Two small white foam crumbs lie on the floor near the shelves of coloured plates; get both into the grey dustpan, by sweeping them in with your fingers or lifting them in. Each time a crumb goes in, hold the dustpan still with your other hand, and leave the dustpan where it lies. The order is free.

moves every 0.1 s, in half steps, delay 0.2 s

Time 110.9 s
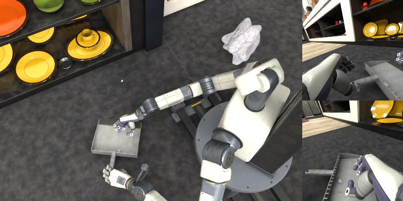C561 R462910427477574437406500535019t517523606i517570607m506544574r490540566l479539559e573869480 L454900377474578557592538491047t515484624i521422625m504422625r487422622l472420609e549854294

R512500551500510500500e524506529 L492500553500510500500 B500500525
R513500552500510500500 L492500553500510500500 B500500525
R510498551500510500500 L492498551500510500500 B500500524
R510500549500510500500 L492498551500510500500 B500500523
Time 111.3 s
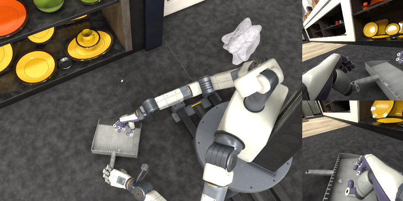C561 R461910427477574437406500535019t517523606i517570607m506544574r490540566l479539559e572871482 L455900377474578557592538491047t515484624i521422625m504422625r487422622l472420609e549856293

R511502547500510500500 L493500549500510500500 B500500523
R510502543500508500500 L493500547500510500500 B500500522
R508500541500508500500 L492500543500508500500 B500500520
R507500537500506500500 L493500539500508500500 B500500518
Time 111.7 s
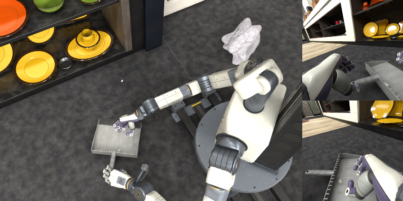C561 R461909426477574437406500535019t517523606i517570607m506544574r490540566l479539559e571872485 L455900376474578557592538491047t515484624i521422625m504422625r487422622l472420609e549858292

R509500535500506500500 L496500536500506500500 B500500516
R507500527500506500500 L497500530500506500500 B500500514
R506500523500506500500 L496500526 B500500511
R504500517 L497500519500504500500 B500500509
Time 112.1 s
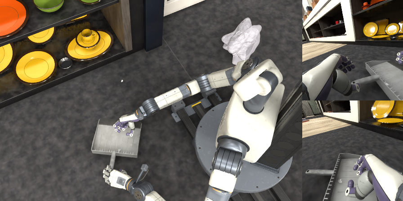C561 R461910426477574437406500534019t517523606i517570607m506544574r490540566l479539559e570873486 L454900376474578557592538491047t515484624i521422625m504422625r487422622l472420609e550859291

R503500514500502500500 L499500515 B500500506
B500500504
R501502504 L499500502
hold
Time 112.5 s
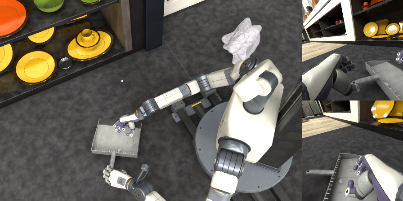C561 R461909426477574437406500535019t517523606i517570607m506544574r490540566l479539559e569874487 L455900376473578557592538491047t515484624i521422625m504422625r487422622l472420609e550860291

hold
hold
R494520483506502499500 L493520512
R486542466511504495500 L486540526
R480562445517504492500 L481562540500502500500
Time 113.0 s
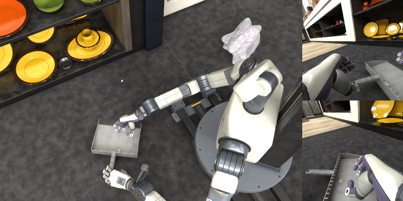C561 R461910426477574437406500535019t517523606i517570607m506544574r490540566l479539559e569874487 L454900376473578557592538492047t515484624i521422625m504422625r487422622l472420609e550860292

R478568444521506493500 L480566544
R478564446519506493500 L480564544500502500500
R484554459513504495500e468488444 L484550537
R487540472508502498500e471482472 L488536526
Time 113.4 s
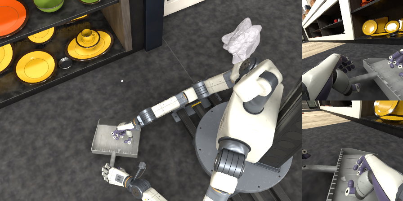C561 R458920418479581446407500537019t517523606i517570607m506544574r490540566l479539559e564875475 L451911383474578557592538491047t515484624i521422625m504422625r487422622l472420609e547867300

R491532482e474482488 L493528520
R495524489e482488494 L495514512
R498516490e486492495
R499508494e493496498
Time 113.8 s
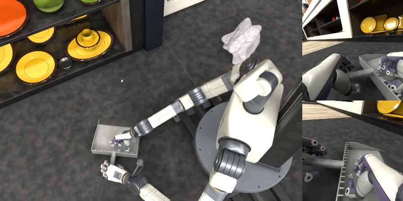C561 R455929412480585451408500539019t517523606i517570607m506544574r490540566l479539559e559872467 L449919389474578557592538490047t515484624i521422625m504422625r487422622l472420609e545872308

Re498498499
hold
hold
hold
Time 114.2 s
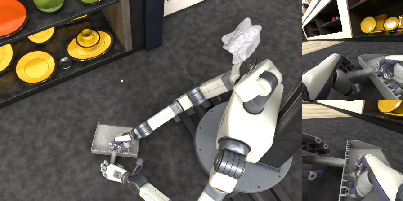C561 R455932411479585451408500539019t517523606i517570607m506544574r490540566l479539559e557871466 L448919389474578557592538490047t515484624i521422625m504422625r487422622l472420609e545872308

Rt501505500i501495500 Lt500495500i500505500m500505500r500505500l500504500
R500502500
Re495494505 Lt500495500i500505500m500505500r500505500l500504500
R500502500t500502500i500495500 Lt500496500i500505500m500505500r500505500l500504500
Rt500501500i500495500 Lt500496500i500505500m500505500r500505500l500505500
Rt500502500i500495500 Lt500496500i500505500m500505500r500505500l500505500
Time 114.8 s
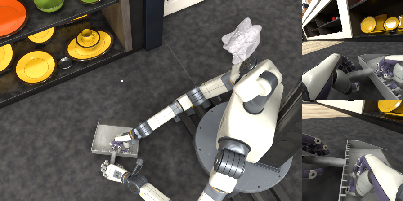C561 R455932410479585451408500539012t517527606i518566608m506544574r490540566l479539559e557871466 L448919389474578557592538490038t515480624i521427625m504427625r487427622l472424609e545872308

Rt500503500i501495500 Lt500496500i500505500m500505500r500505500l500505500
Rt500504500i501495500 Lt500496500i500505500m500505500r500505500l500505500
Rt500504500i501495500 Lt500495500i500505500m500505500r500505500l500505500
Rt500504500i500495500 Lt500495500i500501500m500505500r500505500l501506500
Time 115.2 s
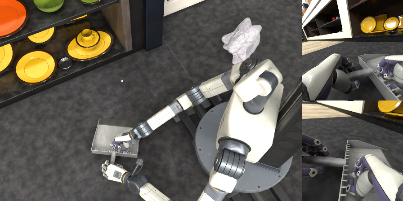C561 R455932411479585451408500539008t518530606i518560608m506544574r490540566l479539559e556870467 L448919389474578557592538490027t515475624i521433625m504433625r487433622l472430609e545872308

Rt500499499i500499499 Lt499500500m500505500r500505500l501506500
Rt500501498i500498498m500500498r500500498l500500499 Lm500505500r500505500l500506500
Rm500500497r500500497l500500497 Lt500495499i500504499m500501499
Rt500503499m500500497 Lt501491498i500505499
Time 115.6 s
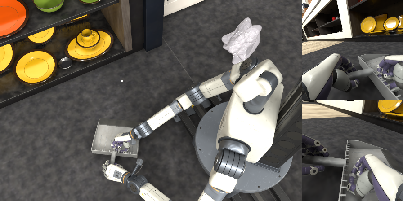C561 R455932411479585451408500539003t518532607i518557608m506544574r490540566l479539559e556870467 L448919389474578557592538490022t515473625i521435626m504438626r487439622l473437609e545872308

R500498500t500502500i500498500m500500497r500500497 Li500504499
R500492502t500501500m500500497r500501498l500501498 Lm500501499r500502499
R501486504r500501498e496494516
R501482506e497494521
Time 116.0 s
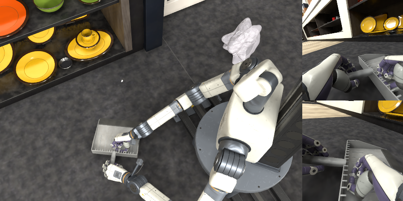C561 R455932411479585451408500539002t518533606i519556607m506544571r490540563l478539557e556870467 L448919389474578557592538490020t515472625i521436625m504438625r487441622l472441609e545872308

R504480509e499496523
R507480511e506500523
R505478511
R502486510
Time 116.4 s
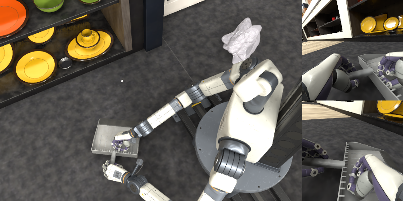C561 R455929412479585452408500539002t518533606i519556608m506544568r490541561l478540555e556870470 L448919389474578557592538490020t515472625i521436625m504438625r487442622l472441609e545872308

hold
R500498500
hold
hold
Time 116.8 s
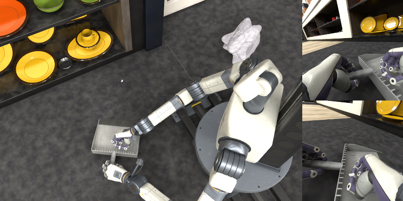C561 R456926413479585451408500539002t518533606i519556608m506544568r490541561l478540555e557870473 L448919389474578557592538490020t515472625i521436625m504438625r487442622l472441609e545872308

hold
hold
R498500500 L498500499
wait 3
R501484504
R504464507
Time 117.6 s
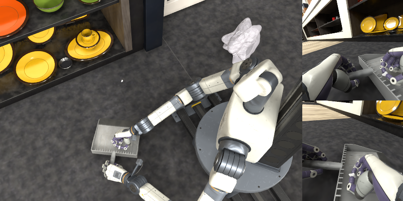C561 R456926413479585451408500539002t518533606i519556608m506544568r490541561l478540555e557869473 L448919389474578557592538490020t515472625i521436625m504438625r487442622l472441609e544872308

R506438515498500500500 Lt499493499
R509422518498498500500
R509410529496494501500t500499500m500500501r500500501l501500501e499478562
R510412539496490501500e499470570
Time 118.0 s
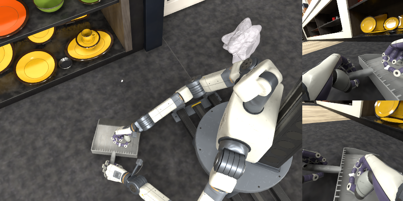C561 R457917415479585451408500539002t518533606i519556608m506544568r490541561l478540555e557869477 L448919389474578557592538490020t515472625i521436625m504438625r487442622l472441609e544872308

R510444557496490501500i500499499m500500502l501499501e508474574
R510490566494490501500r500500501
R505548546494490501500t500501500
R500584516494490501500l500500501
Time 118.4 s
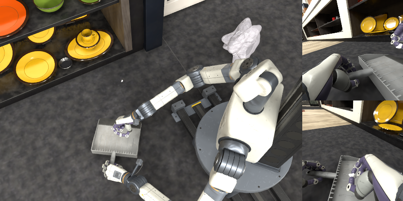C561 R459903424481583448406500534003t517532606i519556608m506544570r490541562l479540556e558864489 L448919389474578557592538490020t515472625i521436625m504438625r487442622l472441609e545872308

R496600493496492501500m500500501
R495592489496494501500
R497576488
R499556494
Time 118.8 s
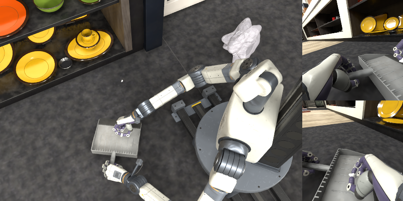C561 R459919427484581444404500528003t517532607i519556608m506544571r490541563l479540557e561866491 L448919389474578557592537490020t515472625i521436625m504438625r487442622l472441609e544872308

R499540496e495504481
R500530498e495500487
R500516498
hold
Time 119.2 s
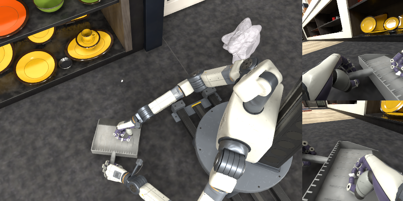C561 R458930426484581443404500527003t517532607i519556608m506544571r490541563l479540557e560868485 L448919389474578557592537490020t515472625i521436625m504438625r487442622l472441609e544872308

hold
R500500500
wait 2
Ri500499500
Rt500498500i500502500
Rt500495500i500505500
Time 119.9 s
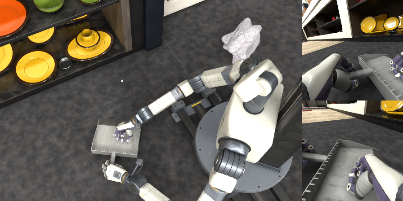C561 R458931425484581443404500527003t517532607i519556608m506544571r490541563l479540557e559868484 L448919389474578557592537490020t515472625i521436625m504438625r487442622l472441609e544872308

Rt499489500i498513500m500500501r500500501l500500501
Rt499492500m500500502r500500502
Rt500497500m500500502l500500502
Rt500501500m500500502r500500502
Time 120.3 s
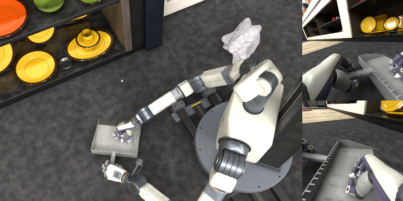C561 R458931425484581443404500527014t517525607i518565608m506544571r490541563l479540557e559868484 L448919389474578557592537490020t515472625i521436625m504438625r487442622l472441609e544872308

Rr500499501
Rr500499501
R500490500
R500472500
R501446504
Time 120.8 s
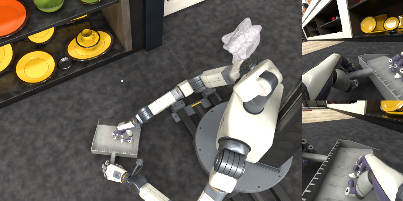C561 R458931425484581443404500527018t517524607i517570608m506543574r490540566l479540559e559868484 L448919389474578557592537490020t515472625i521436625m504438625r487442622l472441609e544872308

R502422510
R505406519
R508404531e504470559
R511418536e504470557
